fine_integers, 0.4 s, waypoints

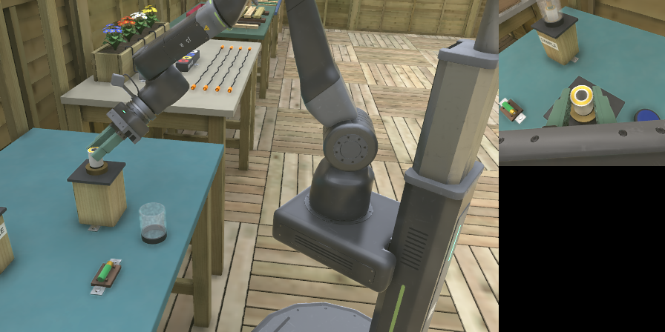R 484 381 174, 25 78 -57, 95 -31 -1, 28. Base. Camera -322 853 628, 54 -69 -48, -77 -63 4
48387,38115,17434,-19352,-13980,-10023,2810,0,0,0

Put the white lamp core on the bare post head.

48413,38151,16438,-19346,-13981,-10025,2447,8,1,0
